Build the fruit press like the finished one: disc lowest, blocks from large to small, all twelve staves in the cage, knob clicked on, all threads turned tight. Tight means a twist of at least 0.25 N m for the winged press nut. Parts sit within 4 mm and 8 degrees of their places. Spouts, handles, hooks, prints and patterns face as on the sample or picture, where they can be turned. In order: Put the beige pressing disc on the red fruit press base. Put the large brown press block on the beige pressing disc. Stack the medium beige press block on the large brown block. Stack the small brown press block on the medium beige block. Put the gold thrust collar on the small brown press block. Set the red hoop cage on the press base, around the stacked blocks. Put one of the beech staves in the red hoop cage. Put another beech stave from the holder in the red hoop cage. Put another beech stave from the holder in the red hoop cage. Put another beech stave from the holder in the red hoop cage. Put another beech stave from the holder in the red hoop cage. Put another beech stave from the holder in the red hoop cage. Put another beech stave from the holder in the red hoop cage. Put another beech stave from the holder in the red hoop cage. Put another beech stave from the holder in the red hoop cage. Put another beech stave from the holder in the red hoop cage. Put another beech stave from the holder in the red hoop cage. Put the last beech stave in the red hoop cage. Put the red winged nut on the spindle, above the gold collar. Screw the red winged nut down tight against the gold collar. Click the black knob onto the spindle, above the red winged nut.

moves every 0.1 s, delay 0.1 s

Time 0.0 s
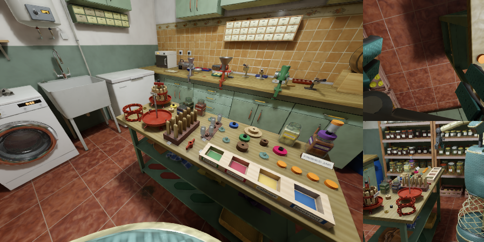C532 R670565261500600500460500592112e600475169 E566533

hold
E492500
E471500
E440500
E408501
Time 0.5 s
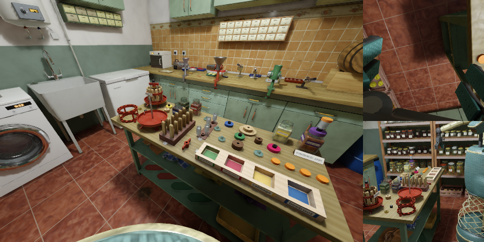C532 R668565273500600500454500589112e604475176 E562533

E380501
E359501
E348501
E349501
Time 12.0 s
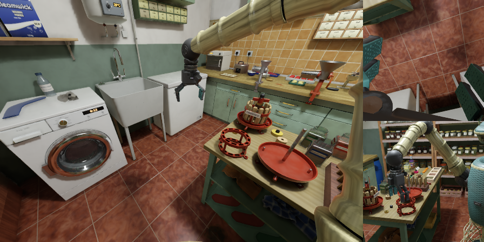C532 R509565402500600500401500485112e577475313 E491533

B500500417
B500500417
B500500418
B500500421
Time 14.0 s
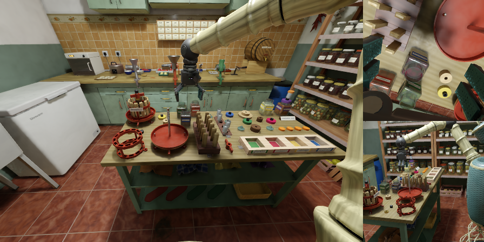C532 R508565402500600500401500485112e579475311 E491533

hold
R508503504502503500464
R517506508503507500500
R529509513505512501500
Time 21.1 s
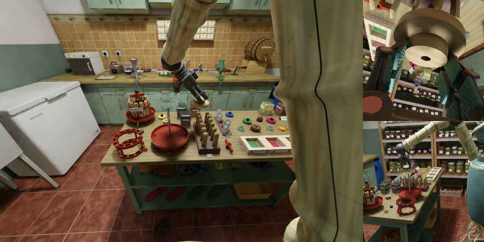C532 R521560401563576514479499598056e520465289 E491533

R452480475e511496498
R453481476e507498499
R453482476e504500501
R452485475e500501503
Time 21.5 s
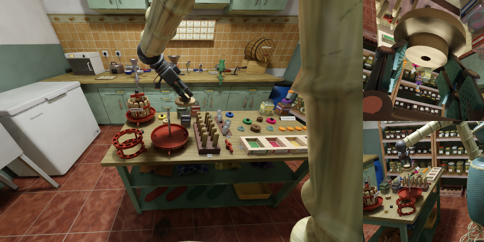C532 R501552390563576514479499598056e522463286 E491533

R457491478e499502506
R471505485e503505514
R487515494e504506515
R497512499
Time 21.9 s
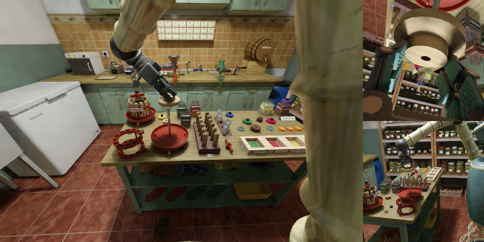C532 R484549381563576514479499598056e523464289 E491533

R499504499
hold
hold
hold
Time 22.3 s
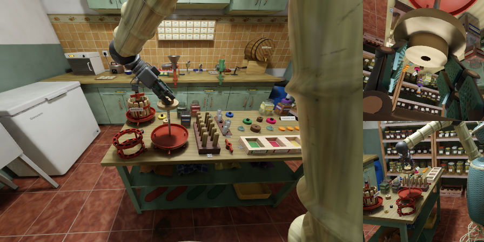C532 R483552380563576514479500598056e523465291 E491533

hold
R499505500
R499512500499500500500
R499514500
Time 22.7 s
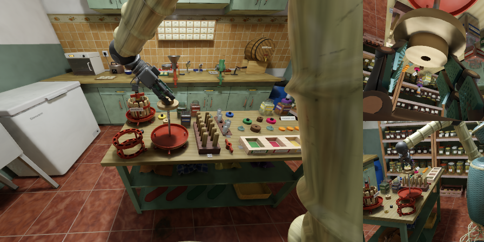C532 R483553380563577514479500598056e523465291 E491533

R500514500
R500520499e498503507
R500529500e497505511
R500536500e494507512
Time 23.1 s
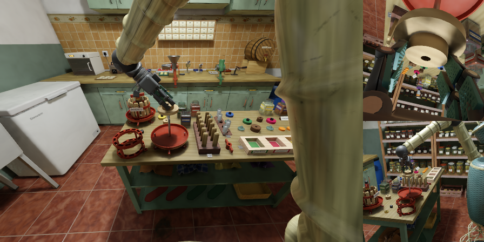C532 R483560380563577513479500598056e521466293 E491533

R499537500e492509512
R499536499e491509512
R500537500e490510512
R500537500e490510513
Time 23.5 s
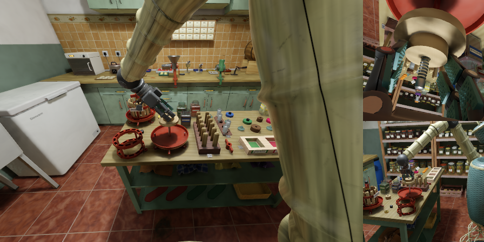C532 R483576380563576513479501598056e518470299 E491533

R500537499e490511513
R500535500e490511513
R500532500e490511512
R500523500e493508508
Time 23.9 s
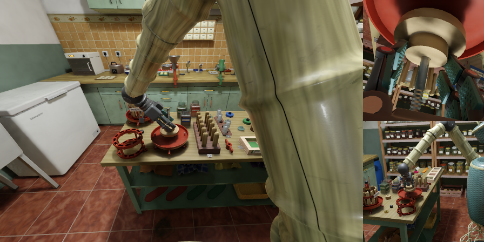C532 R483592381563576513479501598056e513475305 E491533

R500514499e496505505
hold
R500501500
R500501500
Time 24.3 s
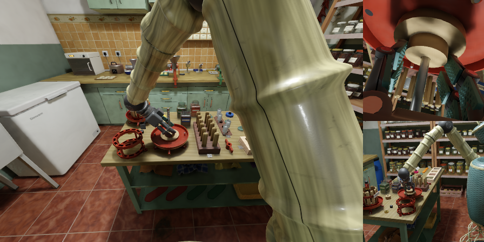C532 R483599381563577513479501598056e511478307 E491533

hold
R500501500500500500516
hold
hold
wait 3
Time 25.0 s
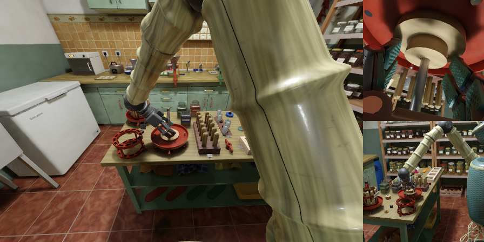C532 R483600380563577513479501598072e510478307 E491533

R500498500
R500490500
R500479500
R500464499e513487487
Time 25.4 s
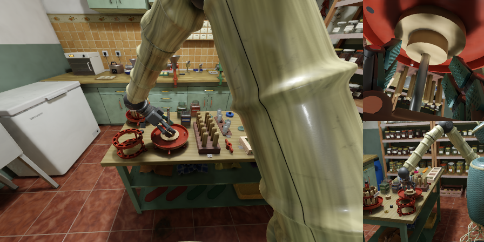C532 R483597380563577513479501598072e511477306 E491533

R499453499e517484484
R500448500e516484482
R502446501e516485481
R510449502e519486482
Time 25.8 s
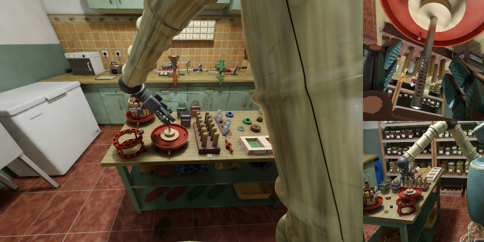C532 R483576380563577513479500598072e517471300 E491533

R520456504e523487485
R535474508e528489492
R547495510e530492498
R552510511e530495502
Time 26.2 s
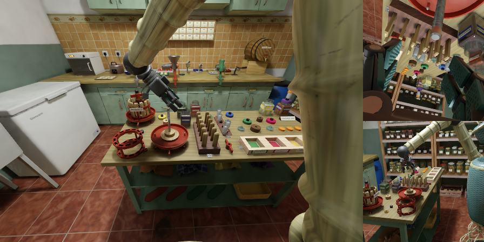C532 R494561383563577513479500598072e527465294 E491533

R551516510e528498504
R550518510e527499505
R550518510501500500504e527500506
R550518510e527501506
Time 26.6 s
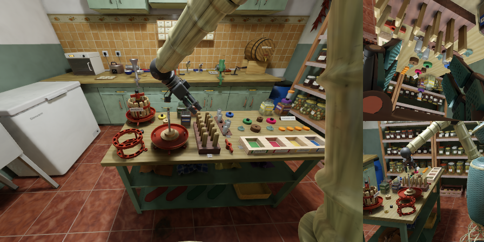C532 R517568387563577513479500598072e540464295 E491533

R551518510e526502506
R550518510e526503507
R550518510e526504507
R549518510e525505508
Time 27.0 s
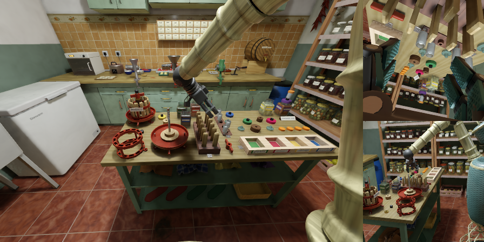C532 R539576392563577513479500598076e552465298 E491533

R548518510e524505508
R549518510e524506508
R551518510e525507508
R550518510e525508508
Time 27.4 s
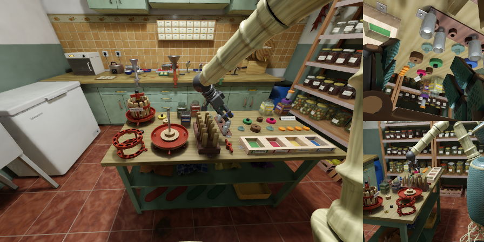C532 R561584396563577513479500598076e564467301 E491533

R549518510e525509509
R549518510e524509509
R550517510e524510509
R550517510e524511508
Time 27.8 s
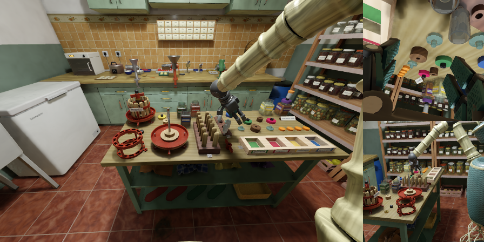C532 R583593400563577513479500598076e575471305 E491533

R550518510e524512509
R549517511e524513509
R546516510e522513508
R535512507e517511506
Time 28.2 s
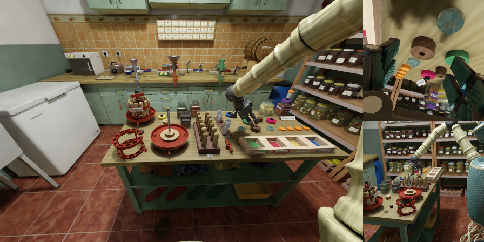C532 R605600405562577513480500598076e586476309 E491533

R523508505e511507505
R512503503e505503503
R504500501e501501501
Re499500500
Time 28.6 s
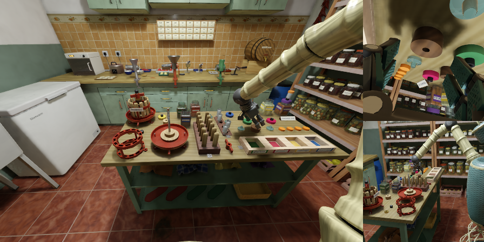C532 R614604407563577513479500598076e592479311 E491533

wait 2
R499499500
hold
R499498500
hold
